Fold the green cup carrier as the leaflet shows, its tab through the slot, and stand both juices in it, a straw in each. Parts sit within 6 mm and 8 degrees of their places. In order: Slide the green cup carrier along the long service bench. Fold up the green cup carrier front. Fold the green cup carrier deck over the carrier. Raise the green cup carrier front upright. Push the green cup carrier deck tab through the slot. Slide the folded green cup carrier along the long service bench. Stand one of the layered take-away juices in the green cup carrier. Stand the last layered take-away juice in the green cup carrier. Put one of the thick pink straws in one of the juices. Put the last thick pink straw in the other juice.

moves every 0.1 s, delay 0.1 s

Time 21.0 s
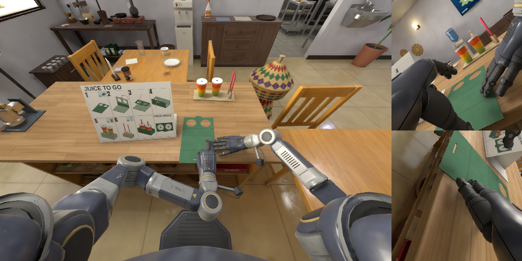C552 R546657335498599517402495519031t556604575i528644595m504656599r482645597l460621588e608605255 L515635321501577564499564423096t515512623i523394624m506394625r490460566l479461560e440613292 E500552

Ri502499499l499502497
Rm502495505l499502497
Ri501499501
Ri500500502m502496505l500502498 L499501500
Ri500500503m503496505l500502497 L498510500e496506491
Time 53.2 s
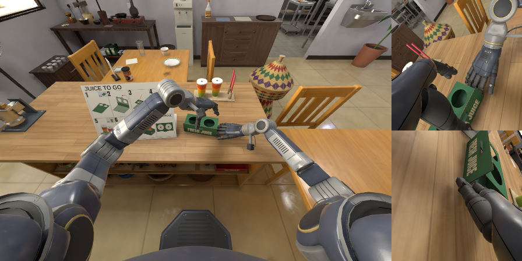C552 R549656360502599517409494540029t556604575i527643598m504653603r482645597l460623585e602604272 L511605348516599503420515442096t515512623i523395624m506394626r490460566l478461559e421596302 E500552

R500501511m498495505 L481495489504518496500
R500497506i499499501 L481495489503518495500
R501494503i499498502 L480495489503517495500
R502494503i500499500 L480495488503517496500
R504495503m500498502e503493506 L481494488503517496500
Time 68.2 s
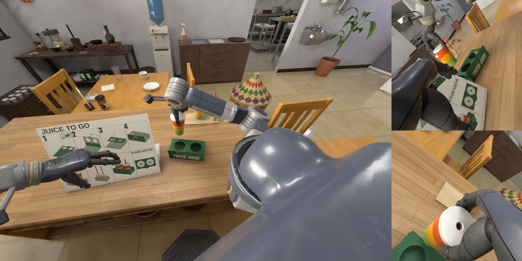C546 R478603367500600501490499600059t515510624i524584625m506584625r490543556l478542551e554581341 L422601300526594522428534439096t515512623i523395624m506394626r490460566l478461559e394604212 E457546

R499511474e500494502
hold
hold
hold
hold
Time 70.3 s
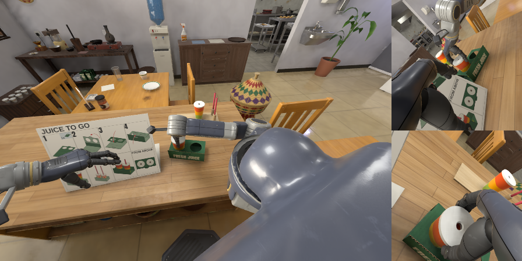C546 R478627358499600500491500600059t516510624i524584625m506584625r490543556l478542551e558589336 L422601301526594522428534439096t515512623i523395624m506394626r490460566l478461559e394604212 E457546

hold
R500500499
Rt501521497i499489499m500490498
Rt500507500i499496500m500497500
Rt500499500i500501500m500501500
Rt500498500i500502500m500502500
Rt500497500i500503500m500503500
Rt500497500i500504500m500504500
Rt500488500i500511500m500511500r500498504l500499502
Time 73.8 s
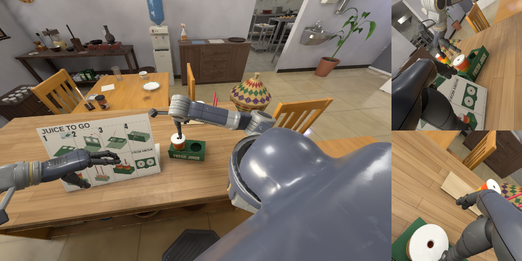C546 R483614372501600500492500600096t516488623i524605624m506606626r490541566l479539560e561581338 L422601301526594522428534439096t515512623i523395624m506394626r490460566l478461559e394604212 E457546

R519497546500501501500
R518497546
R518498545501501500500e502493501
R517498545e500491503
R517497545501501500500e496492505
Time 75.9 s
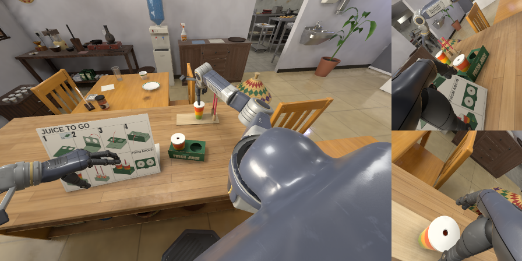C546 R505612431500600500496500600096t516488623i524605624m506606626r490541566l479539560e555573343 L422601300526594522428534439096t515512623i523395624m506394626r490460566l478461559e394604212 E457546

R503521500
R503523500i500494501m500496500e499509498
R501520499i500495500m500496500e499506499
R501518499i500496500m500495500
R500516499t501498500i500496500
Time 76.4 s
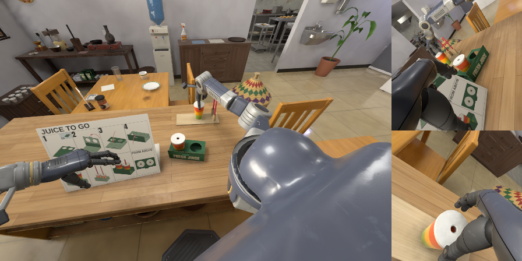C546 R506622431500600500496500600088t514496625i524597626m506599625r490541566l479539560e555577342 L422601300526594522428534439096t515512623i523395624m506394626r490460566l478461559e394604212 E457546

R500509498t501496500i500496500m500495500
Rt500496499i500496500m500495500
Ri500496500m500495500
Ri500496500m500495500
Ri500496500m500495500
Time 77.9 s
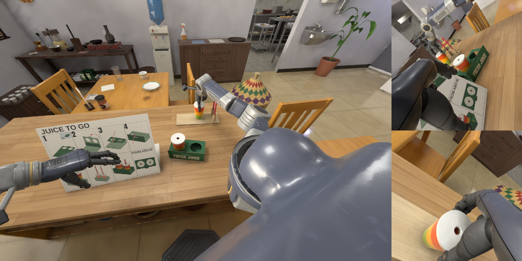C546 R506623431500600500496500600067t515498626i524580626m506581626r490541565l479539559e555578342 L422601300526594522428534439096t515512623i523395624m506394626r490460566l478461559e394604212 E457546

R501482498t501524501i499490498m500489497r500500497
R500478499t500523500i499488498m500487497r500500497l501500497
R500478498m500486497r500500497
R500486498r500500497l500500498
Rr500500497l500500498
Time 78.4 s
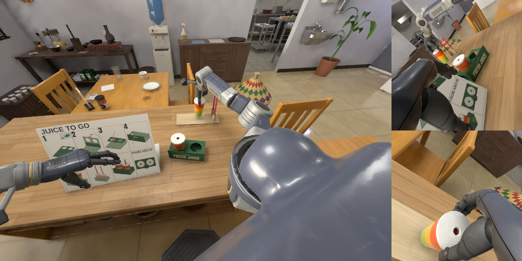C546 R506615431500600500496500600063t515502626i523579625m506580625r490540560l479539555e555574343 L422601300526594522428534439096t515512623i523395624m506394626r490460566l478461559e394604212 E457546

hold
Rt500522500r500501497l500501498
hold
hold
R500497497r499501499l500501499
hold
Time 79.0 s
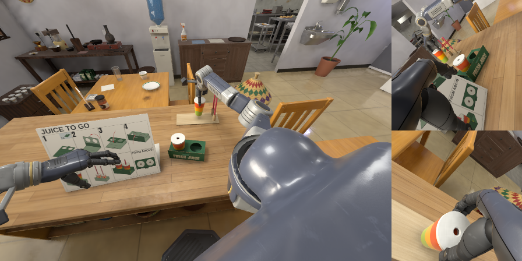C546 R506615431500600500496500600063t515502626i523578625m506580625r490541557l479540552e555574343 L422601300526594522428534439096t515512623i523395624m506394626r490460566l478461559e394604212 E457546

R500497498
Rm500487497r500502499l500501499
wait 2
R499479485e508491499
R498463470e518488495
R498466458e522491492
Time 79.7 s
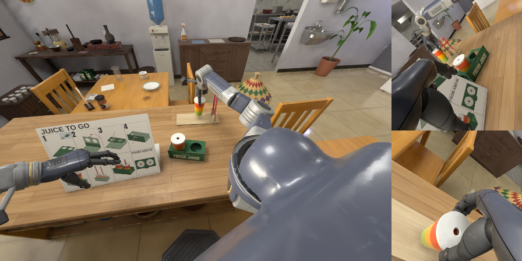C546 R506612429500600500496500600063t515502626i523578625m506580625r490543556l478542551e557573342 L422601300526594522428534439096t515512623i523395624m506394626r490460566l478461559e394604212 E457546

R497479451500499500500e523499489
R496490447e521505488
R496497446499499500500e520506487
R496499446
R496498445499498500500
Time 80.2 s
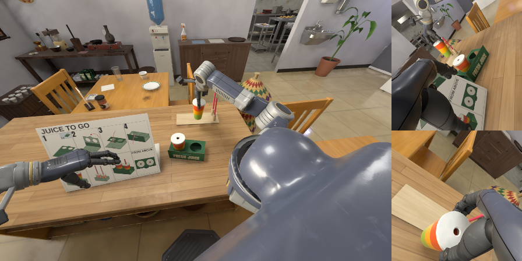C546 R504602401500600501495499600063t515502626i523578625m506580625r490543556l478542551e572574334 L422601300526594522428534439096t515512623i523395624m506394626r490460566l478461559e394604212 E457546

R495499444
R496499445499499500500e509504492
R496500445499499500500e508503493
R496502446499499500500e504506495
R496510448499499500500e502510495
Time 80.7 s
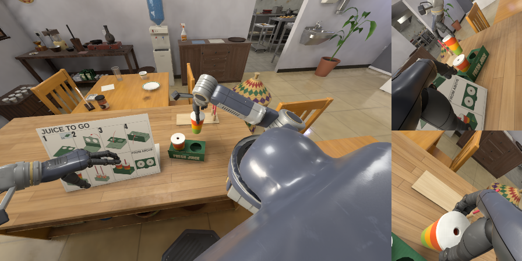C546 R501602371500600501492499600063t515502626i523578625m506580625r490543556l478542551e577578329 L422601301526594522428534439096t515512623i523395624m506394626r490460566l478461559e394604212 E457546

R496515453499499500500e500511496
R497510471e499506499
R499503490e499501501
R500499498e499501501
Re499501501
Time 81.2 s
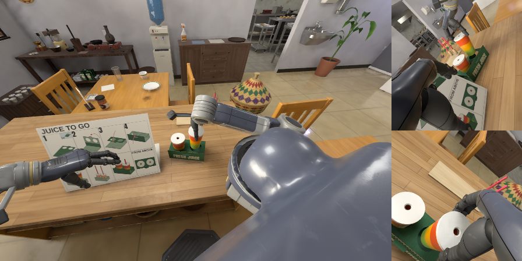C546 R500607356500600501491499600063t515501626i523578625m506579625r490543556l478542551e578580328 L422601301526594522428534439096t515512623i523395624m506394626r490460566l478461559e394604213 E457546

hold
hold
R499509502
R498520504
R499523503
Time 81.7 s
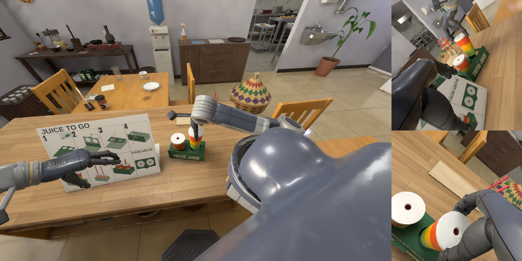C546 R500611357500600500491500600063t515501626i523578625m506579625r490543556l478542551e577583327 L422601301526594522428534439096t515512623i523395624m506394626r490460566l478461559e394604212 E457546

R500522500e502509493
R500521498e503508493
R500520498e502509493
R500516499e501507495
R500511499
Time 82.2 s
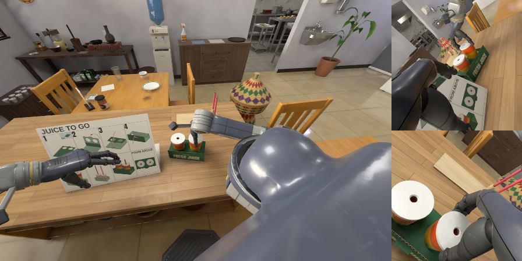C546 R499623357500600500491500600063t515501626i523578625m506579625r490543556l478542551e579588322 L422601301526594522428534439096t515512623i523395624m506394626r490460566l478461559e394604212 E457546

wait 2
R501501499
hold
Rt500516501i500492500m500491498
Rt500505501i500497500m500497500
Rt500499500i500501500m500501500
Rt500498500i499502499m500502500
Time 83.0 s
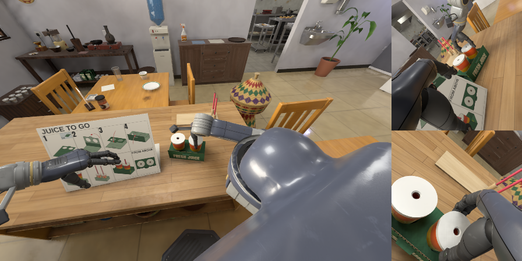C546 R499625358500600500491500600064t515500626i524579626m506580625r490543556l478542551e579589322 L422601301526594522428534439096t515512623i523395624m506394626r490460566l478461559e394604213 E457546

Rt500498500i499503500m500503500
Rt500497500i500504500m500504500
R500500499t500493499i500520501m500519500r500498504l500498504
Rt500492498i500520500m500519500r500499503l500499503
Ri500513499r500498507l501498505
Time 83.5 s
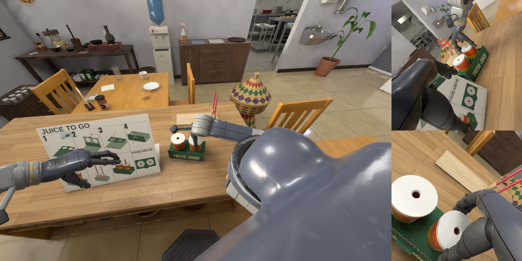C546 R499626358500600500491500600086t515494625i524595627m506594626r490542558l478540553e579589322 L422601301526594522428534439096t515512623i523395624m506394626r490460566l478461559e394604213 E457546

Rt500496499r500499504l501499503
Rr500500504
Rt500501501r500500502l500500502
Rt500503501r500500502
Rr500500502l500500502
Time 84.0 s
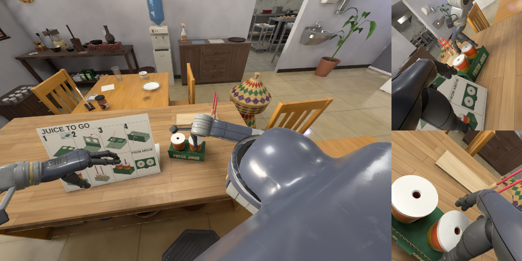C546 R499626358500600500491500600096t515489623i524602626m506602625r490541564l478539557e579589322 L422601301526594522428534439096t515512623i523395624m506394626r490460566l478461559e394604212 E457546

R500497499r500500502
R500486498r500499501l501500502
R501475499r500499501
R502470501
R503469505e497482511
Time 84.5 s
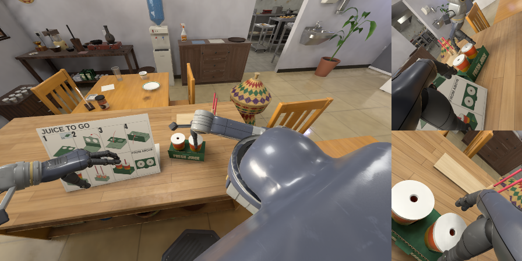C546 R500618358500600500491500600095t515492624i524602626m506602625r490540566l479539560e578586325 L422601301526594522428534439096t515512623i523395624m506394626r490460566l478461559e394604212 E457546

R506468513
R509467520
R511468524
R511470523
R507481513
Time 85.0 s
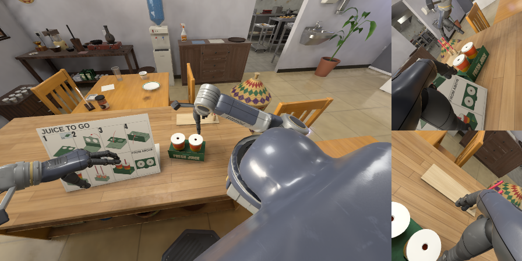C546 R504601368500600500491500600095t515492624i524602626m506602625r490540566l479539560e579576328 L422601301526594522428534439096t515512623i523395624m506394626r490460566l478461559e394604212 E457546

hold
R500499499
hold
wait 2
R501500499e501497500
hold
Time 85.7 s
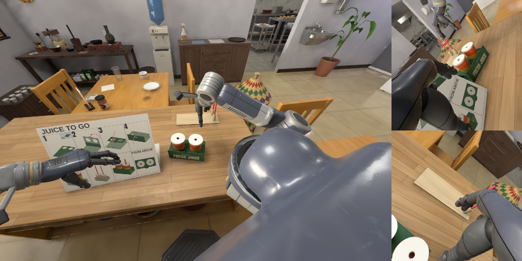C546 R505598370500600500491500600095t515492624i524602626m506602625r490540566l479539560e580575328 L422601301526594522428534439096t515512623i523395624m506394626r490460566l478461559e394604212 E457546

R500500499
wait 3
Ri500501500m500499500
Rt500499500i498502500m499486499
Rt500497499i494502499m498457484
Rt500497499i493503499m500447461
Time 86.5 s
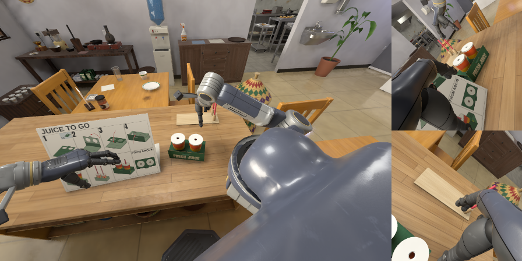C546 R505598370500600500491500600091t515491624i522603625m506592625r490540566l479539560e580575328 L422601301526594522428534439096t515512623i523395624m506394626r490460566l478461559e394604212 E457546

Rt500497499i494502499m501462454
Rm502485468
hold
Rm500499496
Rm500500498
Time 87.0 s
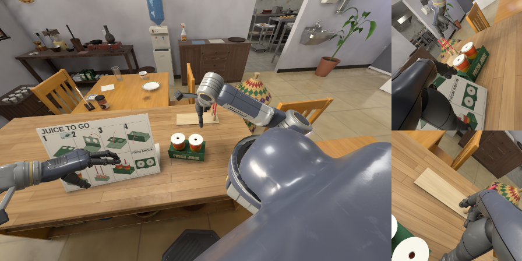C546 R505598370500600500491500600072t515488623i515605624m506543576r490540566l479539560e580575328 L422601301526594522428534439096t515512623i523395624m506394626r490460566l478461559e394604212 E457546

R505499508500501500500t500513501i500492501
R514498525500502500500t500516501i500488501
R520497536500503500500t500514501i500487501e504497497
R521497539500504500500t500512500i500487500e503496499
R521497539501504500500t500514500i500487500e499496502
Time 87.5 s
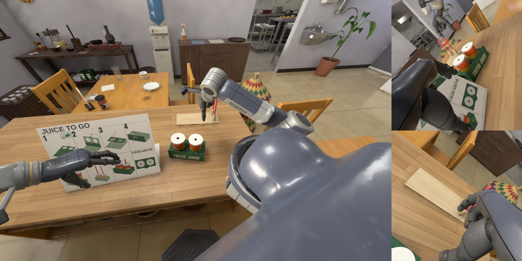C546 R511598382500600500495500600049t515504624i515591625m506543574r490540566l479539560e581574327 L422601301526594522428534439096t515512623i523395624m506394626r490460566l478461559e394604212 E457546

R520497538501504500500t500512500i500488500e497496504
R520496538501504500500t500503500i500497500e496495505
R521496538501503500500t501510499i501489499m500500498r500500498l500500498e495494506
R521497538501503500500t500498500i500499500m500501500r500500499l500500499e493493508
R520498538501504500500t501508499i501490499m500500499r500500499l500500499
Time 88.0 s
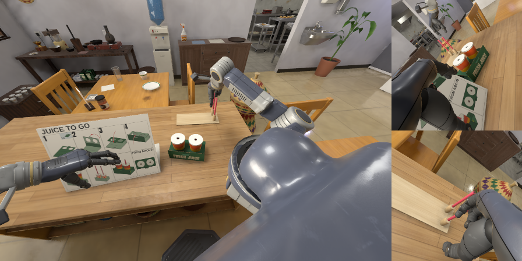C546 R523596404500600500502500600025t515519624i516575625m506544573r490540565l479539559e579571330 L422601301526594522428534439096t515512623i523395624m506394626r490460566l478461559e394604212 E457546

R520501538501503500500t500498500i500502500m500500501r500500501l500500501
R519504538501502500500
R515504528501502500500i499505501
R507502512
hold
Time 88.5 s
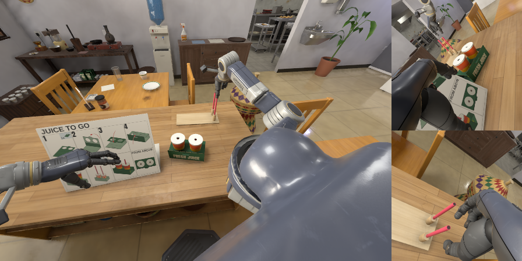C546 R533598423500600499507501600028t515518624i515577625m506544574r490540566l479539560e573570334 L422601300526594522428534439096t515512623i523395624m506394626r490460566l478461559e394604212 E457546

hold
hold
hold
R500507501t500505500i500495499e499500501
R501515502i500494499
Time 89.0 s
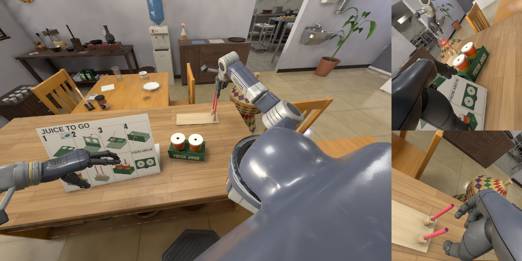C546 R532598423500600500507500600028t515518624i515577626m506544574r490540566l479539560e574570334 L422601301526594522428534439096t515512623i523395624m506394626r490460566l478461559e394604212 E457546

R501517501t500505500i500495500
R500516500t500504500i500496500
R500515498t500503500i500496500
R500513498t500503500i500495500
R500508498t500503500i500496500
